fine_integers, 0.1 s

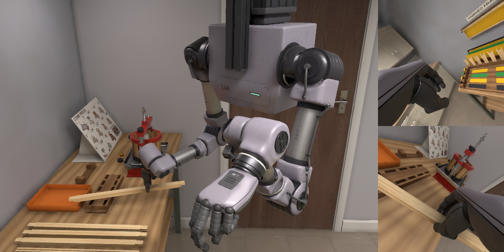R 223 -371 101, 5 0 -100, -55 -83 -3, 19, tips 15 30 124, 22 64 125, 5 64 125, -12 43 56, -28 40 51. L 508 288 410, 29 7 -95, -96 0 -29, 22, tips 15 -28 124, 22 -66 126, 5 -65 125, -11 -40 66, -27 -37 60. Base. Camera 837 625 815, -61 -71 -36, -75 66 -3
22334,-37139,10150,-29959,9018,-738,1905,1473,2991,12387,2200,6411,12472,500,6381,12481,-1175,4258,5594,-2782,4048,5056,50838,28843,41003,-20376,20269,-2391,2225,1507,-2811,12432,2211,-6551,12561,500,-6521,12518,-1130,-4007,6597,-2700,-3740,5959,0,0,0

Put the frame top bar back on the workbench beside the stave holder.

27695,-37580,8878,-29745,9625,-859,437,1886,5931,11188,2098,5025,11969,500,4941,11844,-1164,4262,5587,-2741,3974,5108,50847,28830,41000,-20380,20282,-2399,2217,1500,-2803,12405,2240,-6612,12574,500,-6482,12513,-1144,-4037,6568,-2705,-3738,5967,-5,-4,0
